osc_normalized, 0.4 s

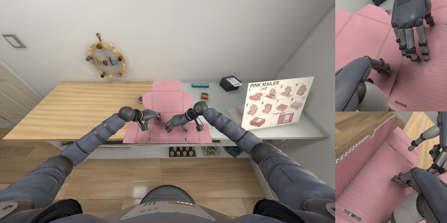R 488 -60 14, 1 2 -100, -2 100 2, 96, tips 15 -12 123, 21 104 125, 3 111 123, -13 108 121, -28 105 102. L 519 92 43, 5 -6 -100, -69 72 -8, 80, tips 15 1 124, 23 -94 125, 7 -94 125, -10 -40 66, -21 -39 59. Base. Head 0 50. Camera 124 0 632, 64 0 -76, 0 -100 0

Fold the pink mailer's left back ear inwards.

[0.000, 0.000, 0.000, 0.000, 0.000, 0.000, -1.00, 0.000, 0.000, 0.000, 0.000, 0.000, 0.000, 0.000, 0.000, 0.000, 0.000, 0.000, 0.000, 0.000, 0.000, 0.000, -0.003, 0.292, 0.101, -0.095, -0.065, -0.300, -0.67, 0.000, 0.000, 0.000, 0.000, 0.000, 0.000, -0.006, -0.002, 0.006, 0.000, 0.000, 0.000, 0.000, 0.000, 0.000, 0.000, 0.000, 0.000, 0.000, 0.000]
